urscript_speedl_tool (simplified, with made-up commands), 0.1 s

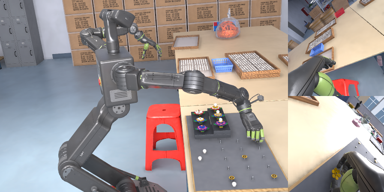R 446 804 1423, 0 100 0, 30 0 -95, 19, tips 16 23 106, 17 71 108, 6 43 74, -10 40 66, -21 39 59. L 1 561 2230, 0 100 0, -98 0 -21, 96, tips 15 12 123, 21 -106 124, 4 -106 125, -13 -107 122, -28 -104 102. Base. Camera 815, -3 35 94, 100 9 0

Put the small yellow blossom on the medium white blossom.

right: speedl(in_tool([0.000, 0.000, 0.000, 0.00, 0.00, 0.00]), a=5)
right: rq_move(224)
right: set_thumb([0.000, 0.000, 0.000])
right: set_index([0.000, 0.000, 0.000])
right: set_middle([0.000, 0.000, 0.000])
right: set_ring([0.000, 0.000, 0.000])
right: set_little([0.000, 0.000, 0.000])
left: speedl(in_tool([0.000, 0.000, 0.000, 0.00, 0.00, 0.00]), a=5)
left: rq_move(0)
left: set_thumb([0.000, 0.000, 0.000])
left: set_index([0.000, 0.000, 0.000])
left: set_middle([0.000, 0.000, 0.000])
left: set_ring([0.000, 0.000, 0.000])
left: set_little([0.000, 0.000, 0.000])
set_base([0.000, 0.000, 0.00])
